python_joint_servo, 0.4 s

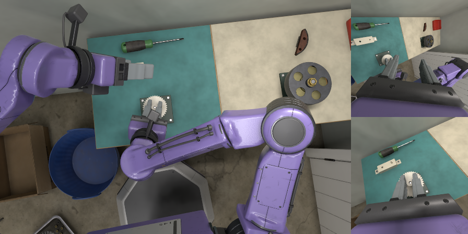R joints 118 24 67 132 26 114 91, 437 -83 101, 69 -25 -68, -35 -94 0, 19. L joints 125 23 86 82 114 79 14, 486 -73 345, 6 -63 -77, -43 -71 55, 56. Torso joints 689. Camera 320 -127 930, 9 -1 -100, -19 -98 -1
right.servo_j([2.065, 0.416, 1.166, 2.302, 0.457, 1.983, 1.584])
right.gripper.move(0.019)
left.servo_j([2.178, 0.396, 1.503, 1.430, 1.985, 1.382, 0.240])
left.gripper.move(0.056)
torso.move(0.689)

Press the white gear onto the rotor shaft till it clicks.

right.servo_j([2.033, 0.409, 1.147, 2.290, 0.441, 1.965, 1.600])
right.gripper.move(0.000)
left.servo_j([2.174, 0.392, 1.501, 1.417, 1.986, 1.387, 0.230])
torso.move(0.688)
